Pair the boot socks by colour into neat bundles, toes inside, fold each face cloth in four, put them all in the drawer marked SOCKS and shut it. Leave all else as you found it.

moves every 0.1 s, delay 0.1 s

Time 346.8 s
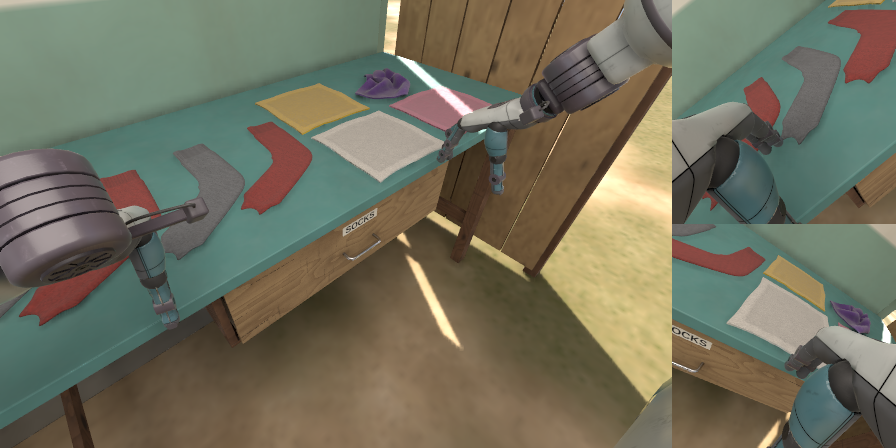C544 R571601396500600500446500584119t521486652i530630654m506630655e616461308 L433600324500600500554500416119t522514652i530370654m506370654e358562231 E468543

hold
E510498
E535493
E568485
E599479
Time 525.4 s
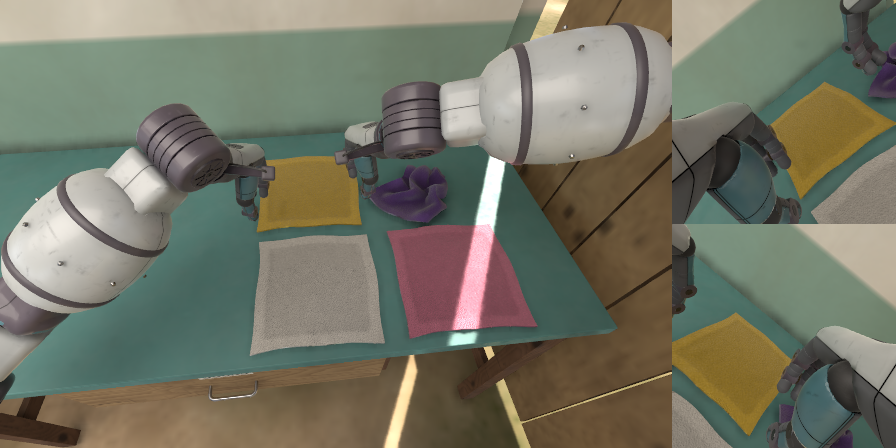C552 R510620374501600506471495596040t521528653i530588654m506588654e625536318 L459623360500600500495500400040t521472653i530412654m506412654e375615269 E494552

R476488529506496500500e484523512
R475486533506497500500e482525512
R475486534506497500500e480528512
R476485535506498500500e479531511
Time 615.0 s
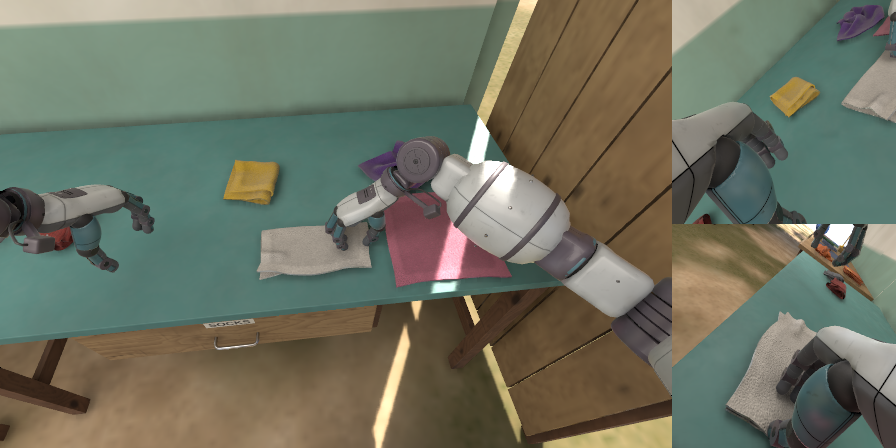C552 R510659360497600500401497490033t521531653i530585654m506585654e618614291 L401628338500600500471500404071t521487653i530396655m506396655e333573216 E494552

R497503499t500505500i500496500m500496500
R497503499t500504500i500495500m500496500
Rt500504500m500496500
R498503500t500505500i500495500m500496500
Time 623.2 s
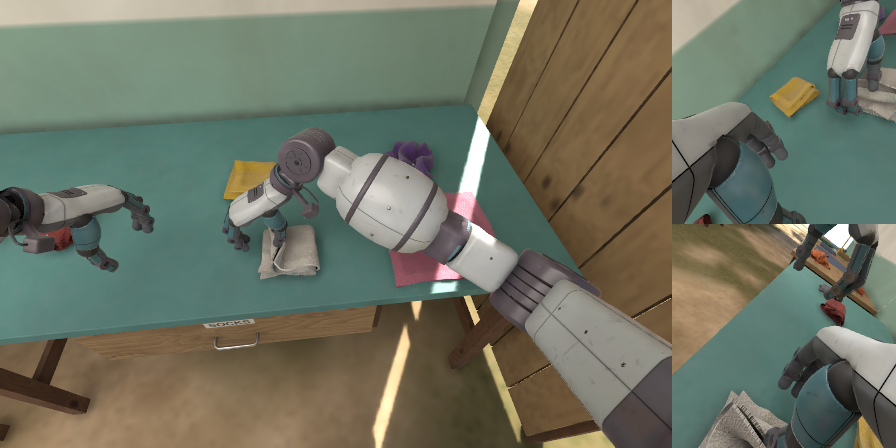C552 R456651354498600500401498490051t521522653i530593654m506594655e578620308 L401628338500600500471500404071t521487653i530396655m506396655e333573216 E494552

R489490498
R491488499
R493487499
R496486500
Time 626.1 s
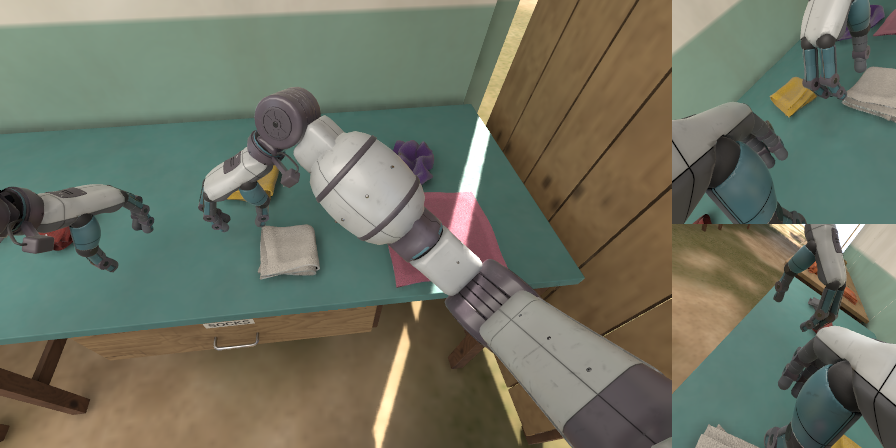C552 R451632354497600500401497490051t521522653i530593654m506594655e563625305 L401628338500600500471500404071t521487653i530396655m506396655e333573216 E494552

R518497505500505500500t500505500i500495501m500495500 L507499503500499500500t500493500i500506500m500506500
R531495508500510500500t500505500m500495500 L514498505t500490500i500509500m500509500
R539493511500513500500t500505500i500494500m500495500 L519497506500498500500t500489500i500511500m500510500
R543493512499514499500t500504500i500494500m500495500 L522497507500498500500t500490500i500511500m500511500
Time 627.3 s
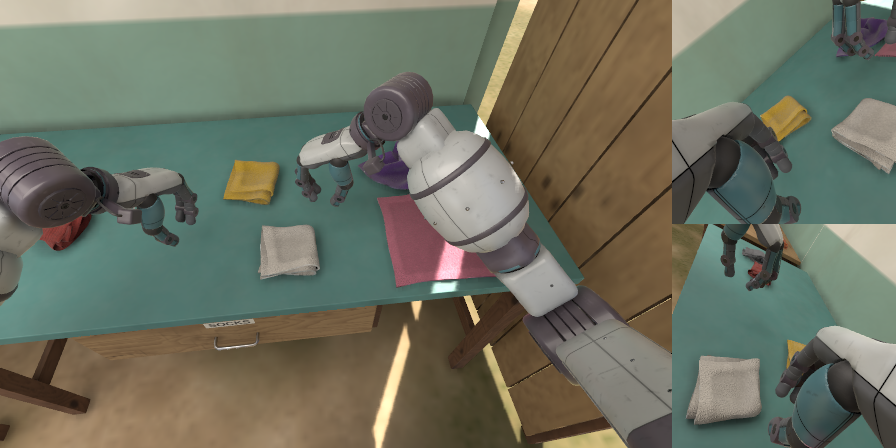C552 R495626367499600500409499541029t522534653i530582654m506584654e592627295 L425626347501600500477500403032t521469653i529417654m506416654e346597235 E494552

R537498511500513499500i500501500 L528500510500498501500t500499500i500499500m500501500
R536499511500513499500 L528499511m500499500
R535500511500513499500 L530500511500499500500
R534499511500512499500e515500489 L531500512
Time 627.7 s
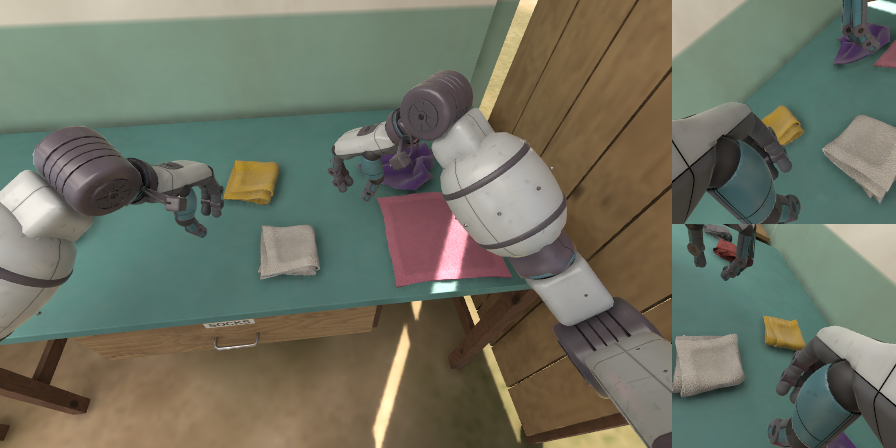C552 R512626372500600500420500561032t522532653i530584655m506584654e604626289 L439626352500600499480500402031t521468653i529417654m506416654e357607249 E494552

R534501511500511500500 L532500513
R534501511500510500500 L535501513
R535502511501510499500 L537501513
R534502511501510500500 L538501515
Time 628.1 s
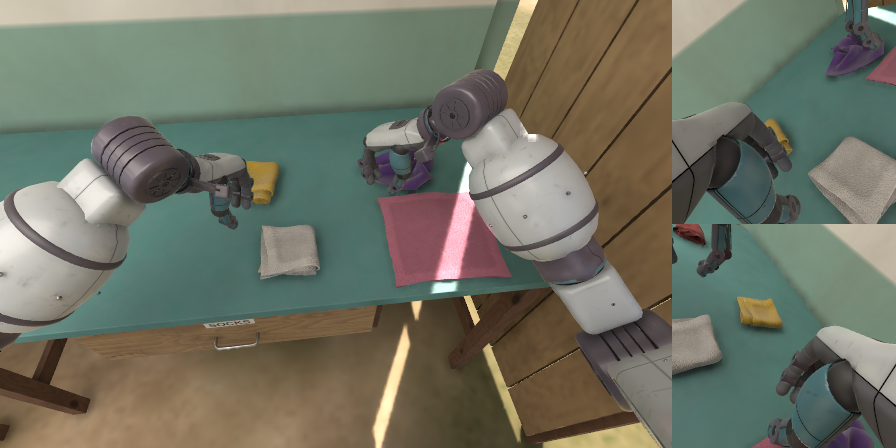C552 R527626377500600500431500572032t522532653i530584655m506584654e610625284 L454626357500600499480499402032t521468653i529416654m506415654e368614261 E494552

R533502511500510500500 L539502515e530510530
R533504511500510500500 L540502516e531508530
R532505511500510499500 L541503516e533508528
R532504510500510499500 L542503517501499500500e535508527
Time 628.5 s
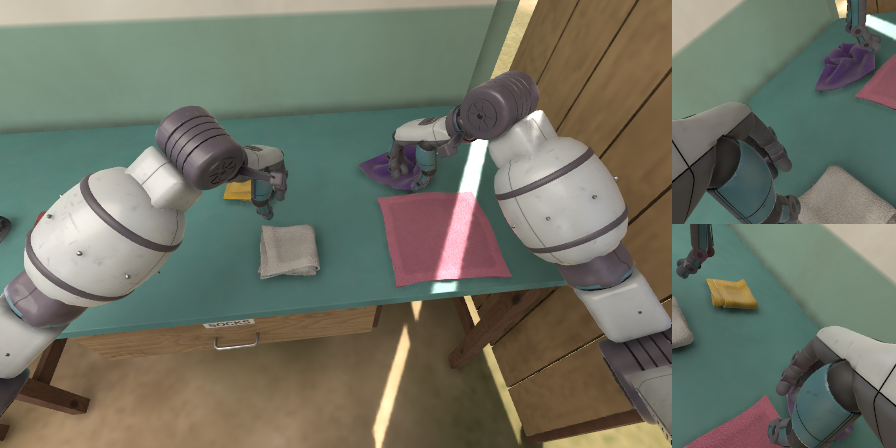C552 R541628381500600499443500582032t522532653i530584655m506584654e616624280 L471627364500600499480499402032t521468653i529416654m506415654e382618274 E494552

R531504510500509500500 L542503517
R530506510501509500500 L542504516
R529505510501510500500 L541503517
R527506509500510500500 L541504516
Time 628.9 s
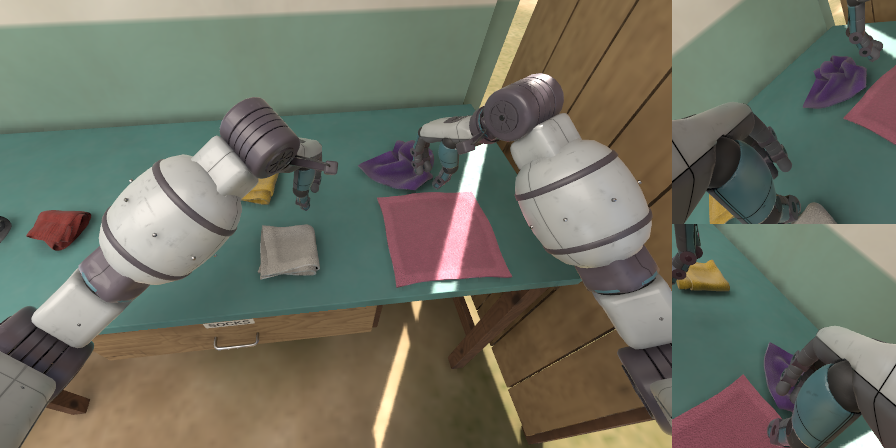C552 R554630386500600500455500589032t522532653i530584655m506584654e620624276 L489628371500600499481499402032t521468653i530416654m506415654e397620285 E494552

R527506510500510500500 L540504516
R525507510500510499500 L539505516
R524507509501510499500 L537506516e530498517
R523509508501508500500 L536507515
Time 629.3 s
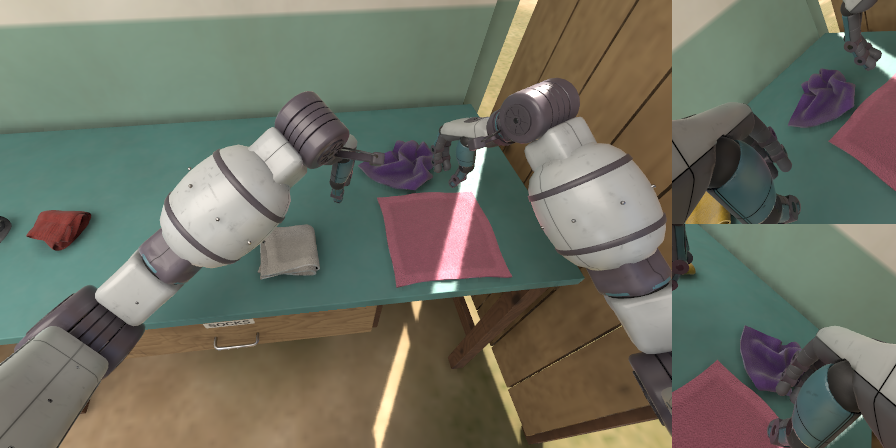C552 R565633390500600500468500595032t522532653i530584655m506584654e622624273 L506630378500600499481499402032t521468653i530416654m506415654e412620293 E494552

R522510508500506500500 L535509515
R521513508500505500500 L535514514
R520515509500505500500 L534518514
R519519508500505499500 L533522514
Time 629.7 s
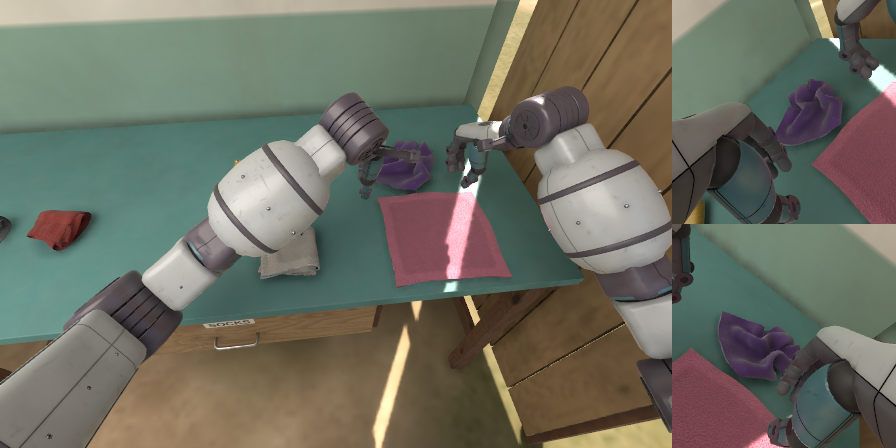C552 R574638393499600499476501597032t522532653i530584655m506584654e623624271 L520636385500600499481499402032t521468653i529416654m506415654e425620298 E494552

R517519508501505499500 L532523514e526500505
R515518506501504500500 L528522513
R512516505501504500500 L523520511
R509512503500503500500 L516516507
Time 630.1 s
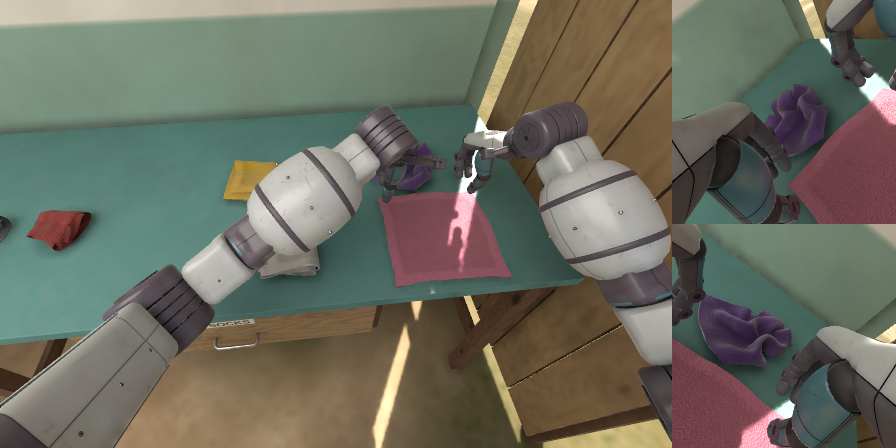C552 R580645396500600500482500598032t522532653i530584655m506584654e623625269 L531644390500600499481499402032t521468653i530416654m506415654e434620300 E494552

R505507503500502500500 L511510504
R502503502 L505504502
R500501500
hold
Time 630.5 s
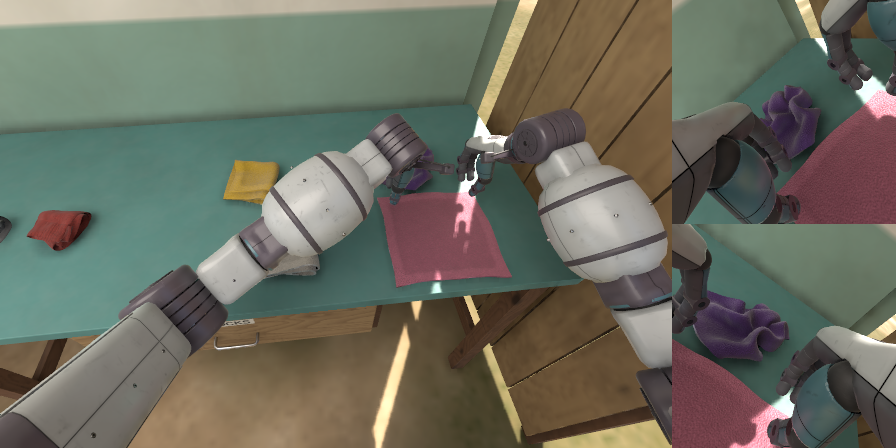C552 R582648397500600500485500599032t522532653i530584655m506584654e623626269 L536648392500600500481500402032t521468653i530416654m506415654e439620300 E494552

hold
R500504499 L500504501
R500508499 L500508501
R500514498 L501513501
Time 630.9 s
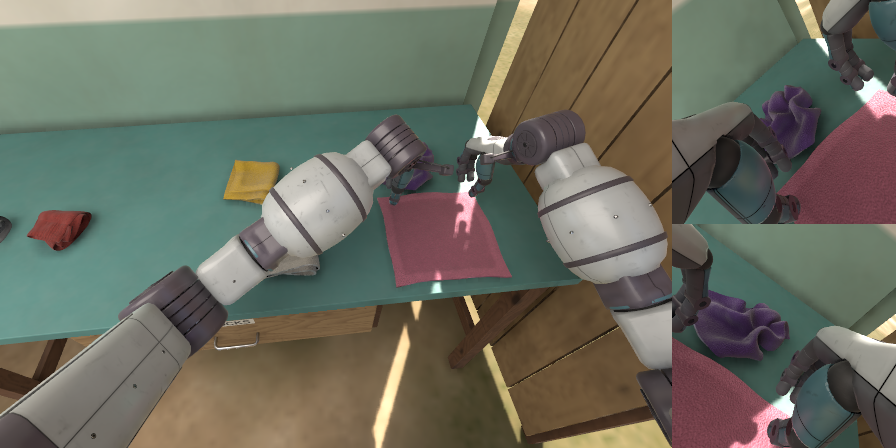C552 R582650397500600500485500599032t522532653i530584655m506584654e623626268 L536650392500600500481500402032t521468653i530416654m506415654e439621299 E494552

R500517498 L501515501
R499518498 L501515501500501500500
R499514498 L501513502
R499510499 L500509501
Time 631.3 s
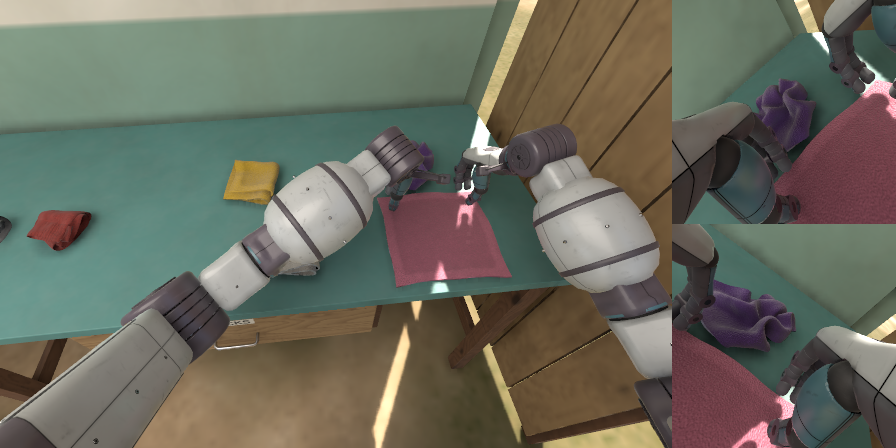C552 R582656396500600499485500599032t522532653i530584655m506584654e622628266 L536655392500600500480500402032t521468653i530416654m506415654e440622298 E494552

R500507499 L500506500
R500504499 L500503500
hold
hold
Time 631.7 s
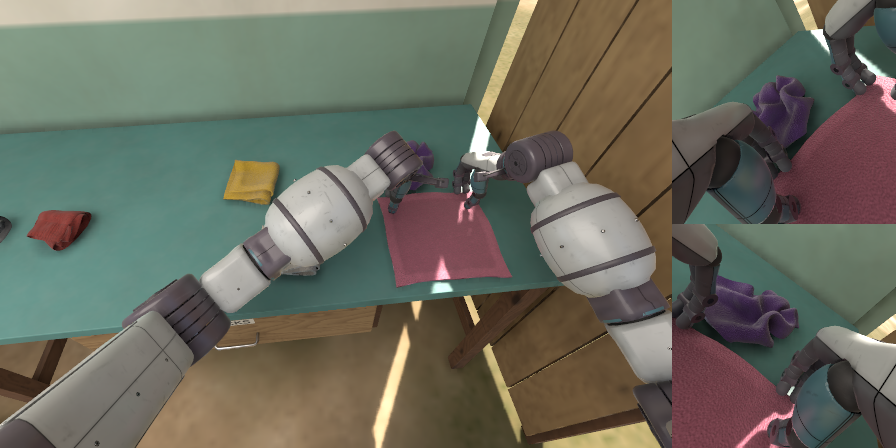C552 R582659395500600500485500599032t522532653i530584655m506584654e622629265 L536657392500600500480500402032t521468653i530416654m506415654e440623297 E494552

hold
L500501500
R500502500 L500502500
R500503500 L500503500
R500504500 L500504500
R500503500 L500504500
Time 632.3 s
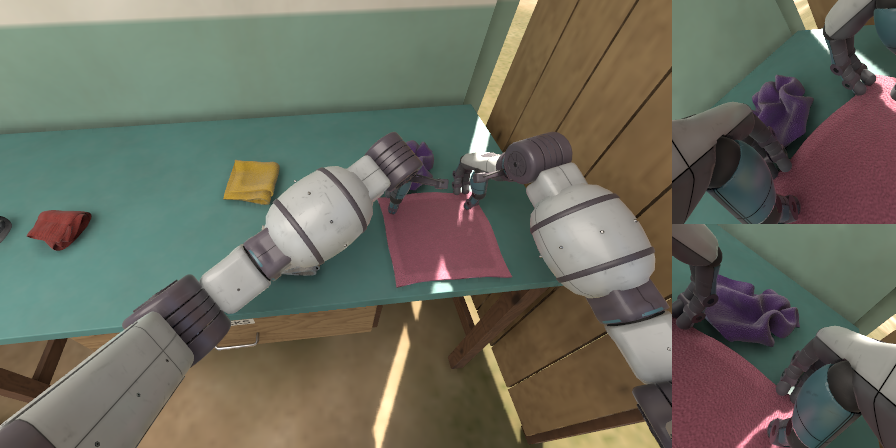C552 R582659395500600500485500599032t522532653i530584655m506584654e622629264 L536658392500600500480500402032t521468653i529416654m506415654e440623297 E494552

R500503500 L500503500
R500503500m500501500 L500503500
R500504500t500499500
L500504501i501499500
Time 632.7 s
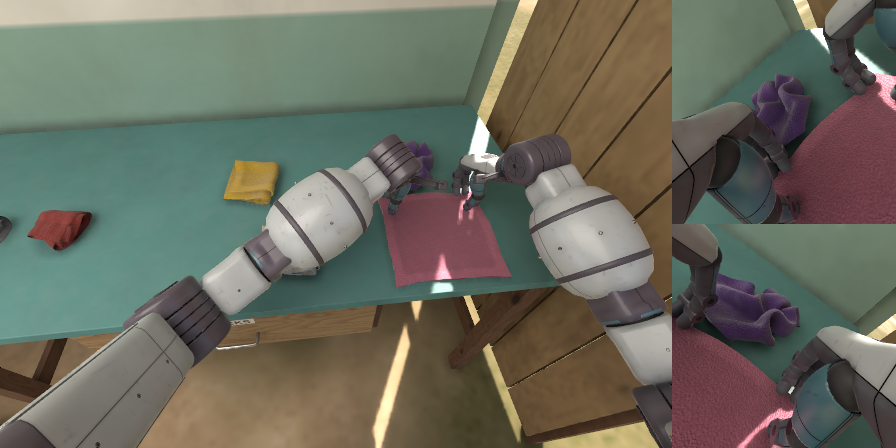C552 R582660396500600500485500599032t522532653i530584655m506584654e622629264 L536659393500600500480500402032t521468653i529416654m506415654e440624297 E494552

R500503500500500499500
L500503500m500500501
hold
Li500499501m500501501
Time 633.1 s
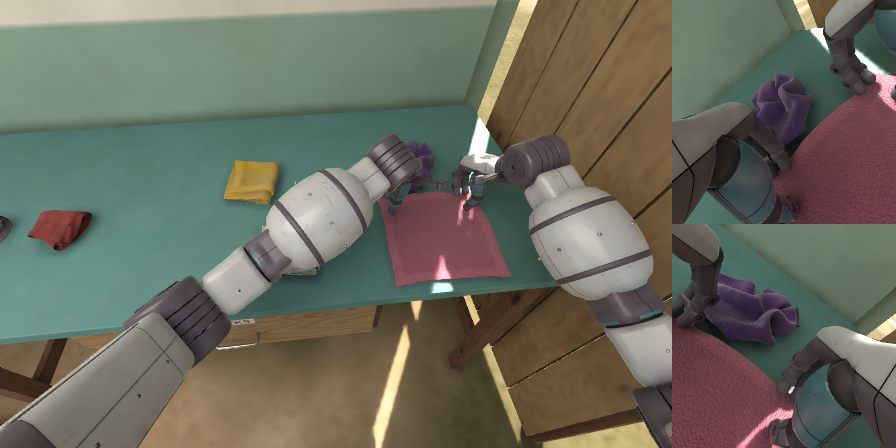C552 R582660396500600501485499599032t521532653i530584655m506584654e622629264 L536659393500600500480500402032t521468653i530416655m506416655e441624297 E494552

Rm500501501 Lt500501501
hold
Rt500503500i500496500m500497500 Lt500497500i500502500m500504500
R500504499t500504500i500495500m500495500 L499504499t500494500i500506500m500506500
R500504498t500504500i500495500m500495500 L499503498m500506500
R501503497t500504500i500494500m500495500 L499503497t500495500i500506500m500506500
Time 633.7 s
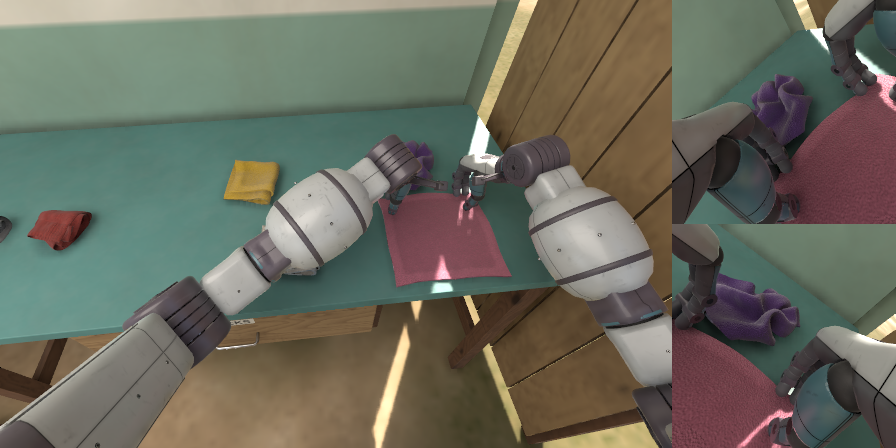C552 R582660395500600501485499599025t521535653i530581655m506580654e622629264 L536659392500600500480500402023t521464654i530421655m506421655e440624297 E494552

R501503497t500504500i500494500m500495500 L499504498t500494500i500506500m500506500
R501504497t500504500i500494500m500495500 L499504498t500495500i500506500m500506500
R501504497t500504500i500493499m500495500 L499503498t500494499i500507499m500506499
R502504497t500504500i500493499m500495500 L499503497t500494499i500507499m500506499
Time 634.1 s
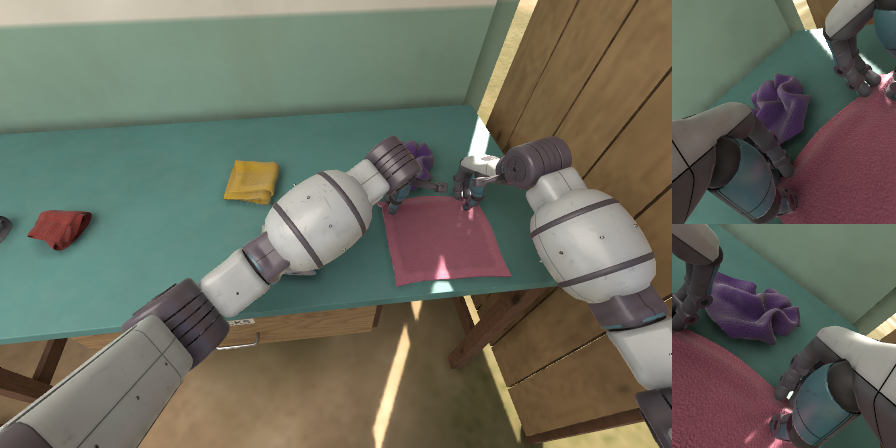C552 R582660394500600501484499599015t521540653i530575655m506574654e622630263 L536659391500600500480500402012t521459654i530427655m506427655e440624296 E494552

R502504497t500504500i500494500m500495500 L499503498t500494500i500507500m500506500
R502503497t500504500i500495500m500495500 L498503498i500506500m500505500
R502504497t500504500i500495500m500495500 L498504498t501495500i500507499m500505500
R502504497t500504500i500493499m500495500 L498504497t501493500i500503499m500506500
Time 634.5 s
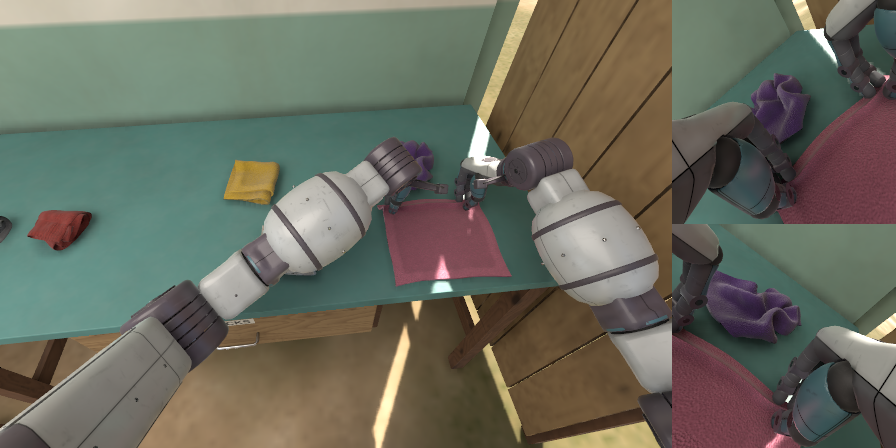C552 R582660393500600501484499599004t521544653i530569655m506568654e623630262 L536659390501600500480501402003t521455654i530431656m506433655e439625296 E494552

Rt501505500m500495500 Lm500506500
R502504499t500505500i499493499m500495500 Lt500496499i499505499m500502499
Rt500502499i499499499m500494499 Lt501488496i499512497m500505497
Rt501510497i499493498m500496498 Lt502481493i499517495m500508496
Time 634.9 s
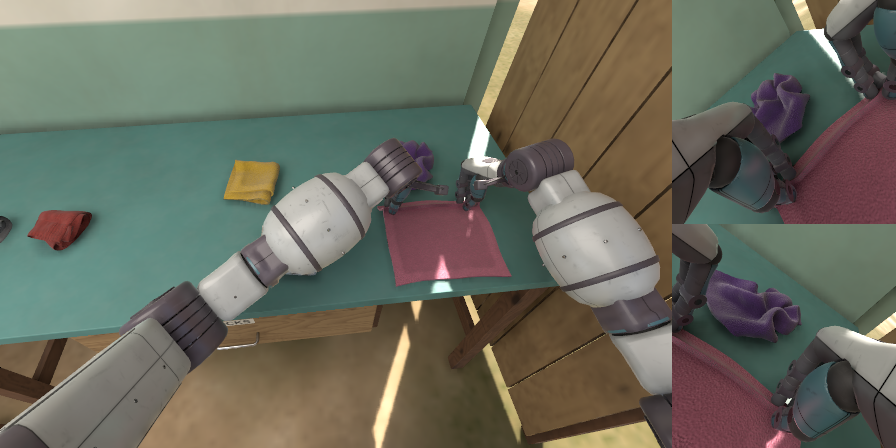C552 R582660392500600501484499599002t521544654i530566656m506565656e623630261 L536659390501600500480501402000t521453654i530432656m506435655e439625296 E494552

Rt502518494i499488495m501493496 Lt503476491i499519493m500509496
Rt503524492i499484494m501492496
R502503500
Lt502477492
hold
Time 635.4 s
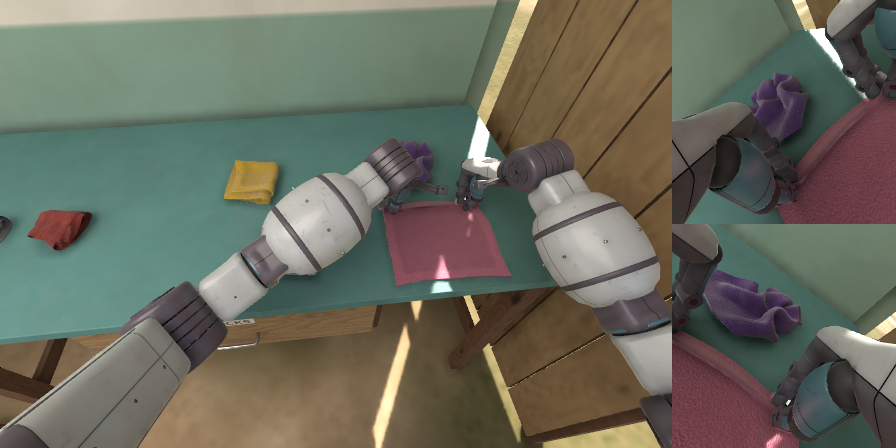C552 R582660392500600500485500599000t521545654i529565655m506564655e623630261 L536659389501600500480500402000t522453654i532434656m505436655e439625296 E494552

hold
R502499499501500500500 L499500499501500500500
R502495498503500500500 L499496497503500501500
R502488495505500501500 L499489494505500501500
R502483492506500501500 L500483492506500501500
R502482490507500500500 L500482491507499501500
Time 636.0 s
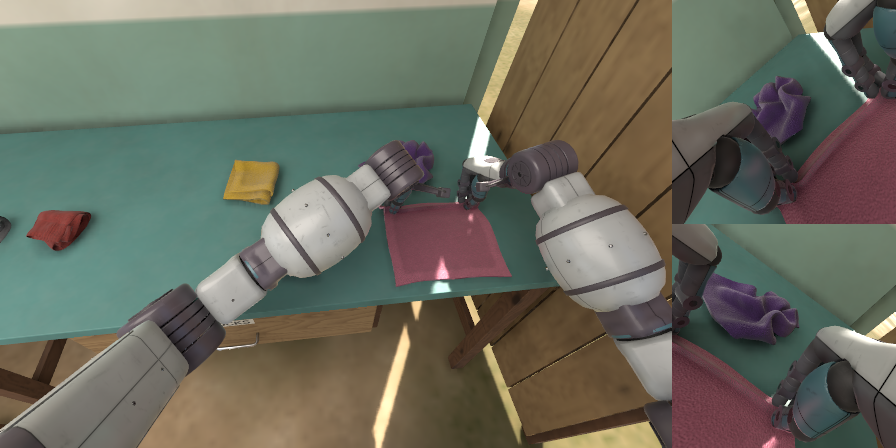C552 R582657391499600504485496599000t521546654i529565655m506563655e624630258 L536656388500600504480504402000t522453654i532434656m505436655e438626294 E494552

R502483490508500500500 L500485490507499502500
R502487489508500501500 L500488489507500502500
R503488488507500501500 L501489488507500501500
R502489486507500500500 L501490485507500501500
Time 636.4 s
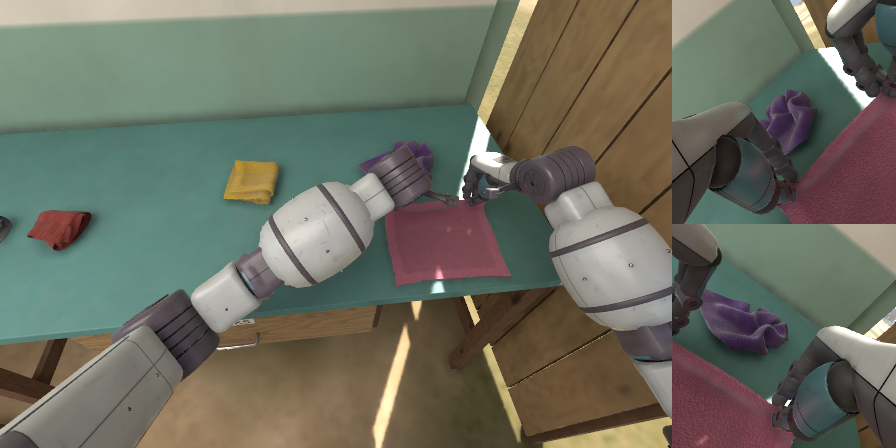C552 R583650387498599515485485598000t521546654i529566655m506564655e627630251 L536649384498599515481514403000t522453654i532434656m505436655e436627293 E494552

R502489484508500500500 L501490483508500501500e492504494
R502491481508500501500 L501491481508500501500e491504494
R502492480507500501500 L502492481507500501500
R502493480507500500500 L502494480507500501500
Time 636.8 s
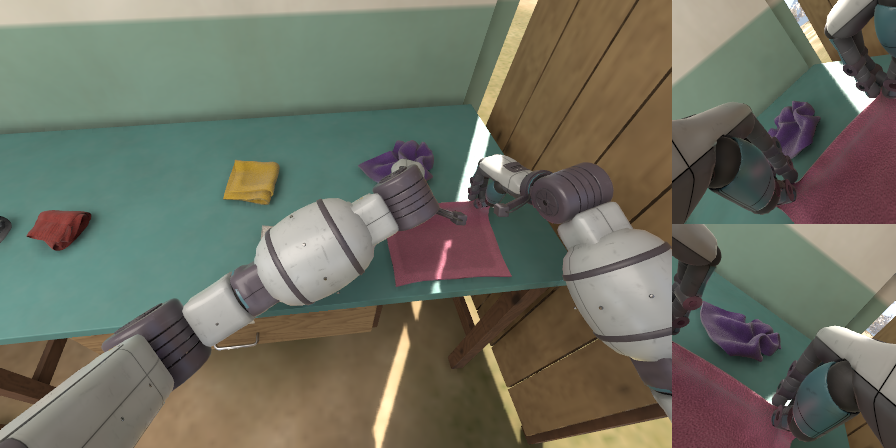C552 R583645380497596527485473595000t521546654i529566655m506564655e629632237 L537644377497596528481527406000t522453654i532434656m505436655e432630289 E494552

R502495481507500500500 L502495481507500501500
R501497481507500501500 L502498481507500501500
R502498482508500501500 L502499481507500501500
R502501482508500501500 L502501481507500501500e494506492
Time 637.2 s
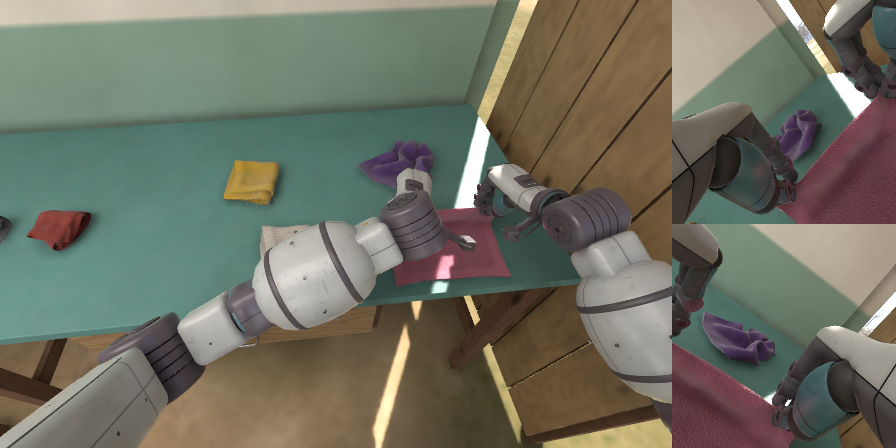C552 R584643372496593537486463592000t521546654i529566655m506564655e628634224 L538642369496593538480536409000t521453654i532434656m505436655e430634284 E494552

R501503481507500501500 L502502481507500502500e494505492
R501503481507500500500 L502503482507500502500
R501503482507500500500 L502503482507500501500
R501505483507500501500 L502505482507500501500
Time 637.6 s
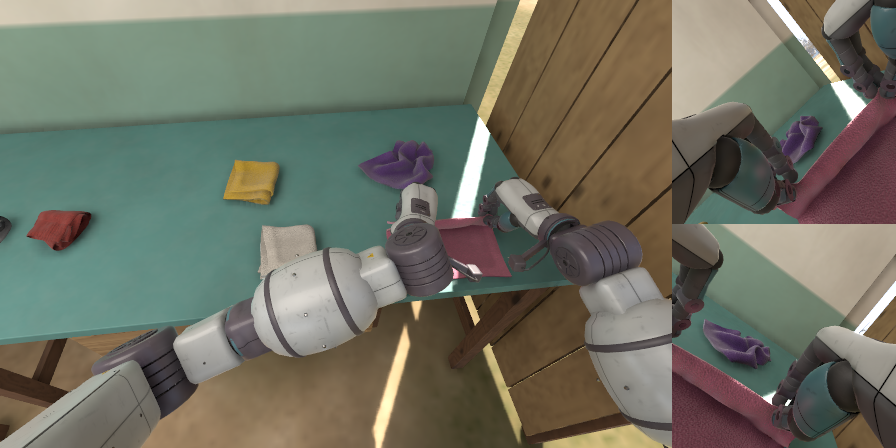C552 R584643365495588547486453587000t521546654i529566655m506564655e625635210 L539642362495588547479545413000t521453654i532434656m505436655e428636280 E494552

R501505483508500501500 L501505483507500501500
R501505484508500501500 L501505484508500501500
R500506485507500501500 L502506485508500501500e496505491
R500507487507500501500 L502507487507500501500e496504493
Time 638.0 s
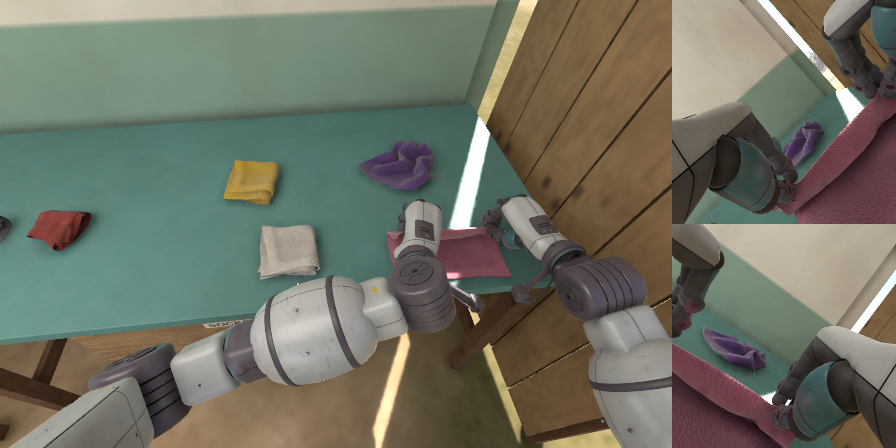C552 R585645358494582557487443581000t521547653i529566655m506564655e620636197 L539644355494582557479555419000t521452654i532434656m505436655e426639275 E494552

R501508489508500501500 L501508489507500501500e496504492
R501511489508500501500 L501511489507500501500e496505490
R501513490507500500500 L501513490507500501500e497505490
R500513492506500500500 L501513492506500501500e498505491
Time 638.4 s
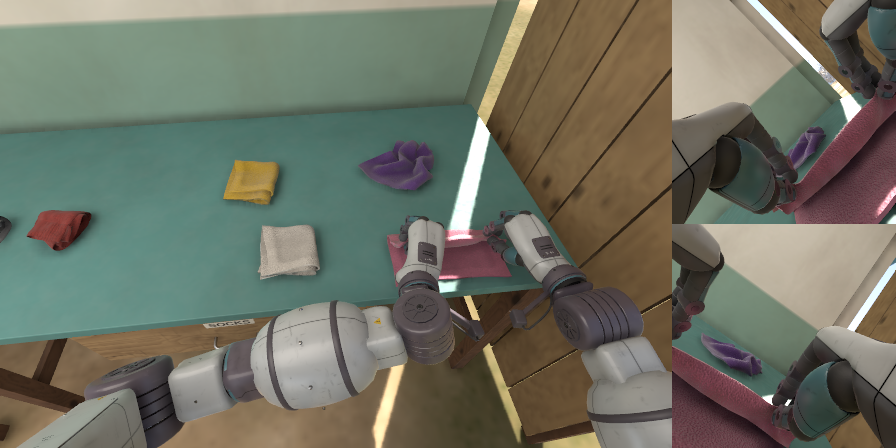C552 R585648354493576564488435575000t521547653i529566655m506564655e617636189 L539647351493576564478562424000t521452654i532434656m505436655e425641272 E494552

R500512495505500501500 L501512494506500500500e498504493
R500510496504500501500 L501509496504500500500
R501507497503500500500 L500507497503500500500
hold
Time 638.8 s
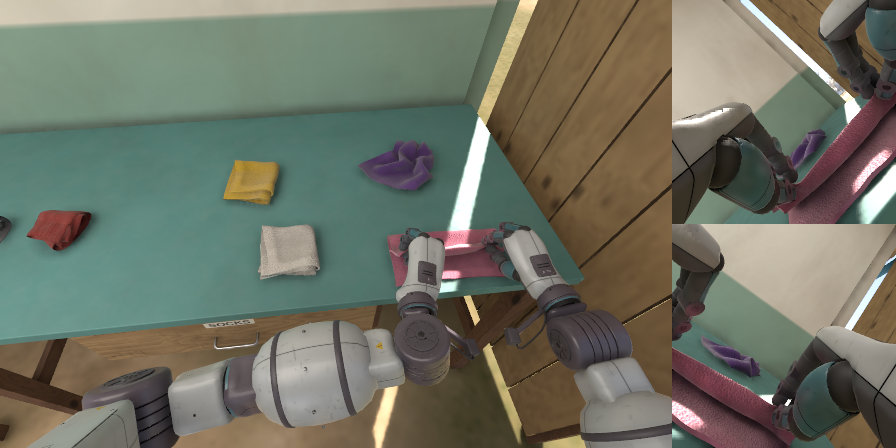C552 R585652351493570571488429570000t521547653i529566655m506564655e613636183 L540651348492570571478568430000t521452654i532434656m505436655e424642269 E494552

R500501500
hold
hold
hold
hold
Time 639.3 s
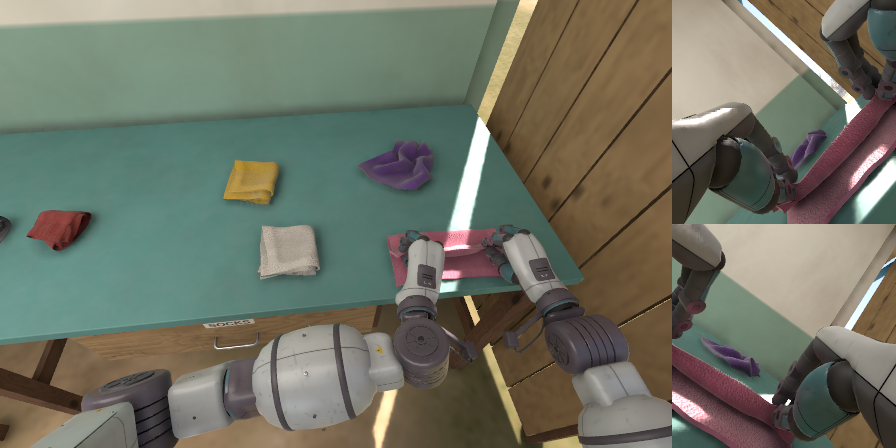C552 R585653351493570571488429569000t521547653i529566655m506564655e613636183 L540652348493570571478569431000t521452654i532434656m505436655e424642268 E494552

hold
R500499499t502520493i500485494m500494496 L501500499i497515494
R500498497t501511496i500494497m500501498 L501499497t502488495i498506497m501499498
R501498496t501495499i500512501m500513500 L500498496t501505499i498489501m501487500
R501498496t500485500i500511498m500520501 L500498496t501516499i499484499m501480500
R500499496t500482500i500516499m500519500 L500498497t500518500i499482500m500481500
